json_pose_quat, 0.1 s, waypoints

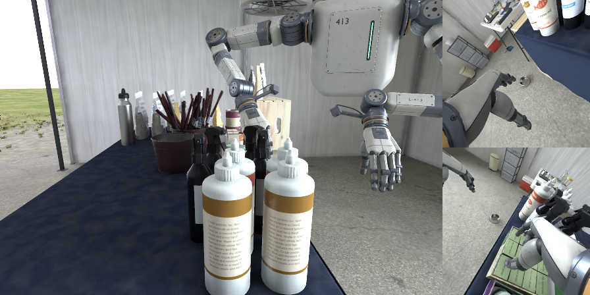R 285 -197 873, -8 21 -97, 84 54 4, 40, tips 15 8 125, 15 83 126, 6 43 68, -10 41 60, -22 40 53. L 242 82 822, 0 0 -100, -97 -24 0, 96, tips 15 12 123, 21 -106 124, 4 -106 125, -13 -107 122, -28 -104 102. Camera 1011 18 1079, -87 -43 -25, -45 89 -1
{"right": {"position": [0.285, -0.197, 0.873], "rotation": [0.087, -0.476, -0.872, -0.072], "gripper": 0.040, "thumb": [0.015, 0.008, 0.125], "index": [0.015, 0.083, 0.126], "middle": [0.006, 0.043, 0.068], "ring": [-0.010, 0.041, 0.060], "little": [-0.022, 0.040, 0.053]}, "left": {"position": [0.242, 0.082, 0.822], "rotation": [0.002, 0.788, -0.616, 0.001], "gripper": 0.096, "thumb": [0.015, 0.012, 0.123], "index": [0.021, -0.106, 0.124], "middle": [0.004, -0.106, 0.125], "ring": [-0.013, -0.107, 0.122], "little": [-0.028, -0.104, 0.102]}}

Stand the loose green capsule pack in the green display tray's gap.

{"right": {"position": [0.282, -0.191, 0.922], "rotation": [0.092, -0.478, -0.871, -0.069], "gripper": 0.057, "thumb": [0.015, -0.002, 0.125], "index": [0.015, 0.096, 0.126], "middle": [0.006, 0.043, 0.073], "ring": [-0.010, 0.040, 0.065], "little": [-0.021, 0.040, 0.057]}, "left": {"rotation": [0.002, 0.784, -0.621, 0.000]}}
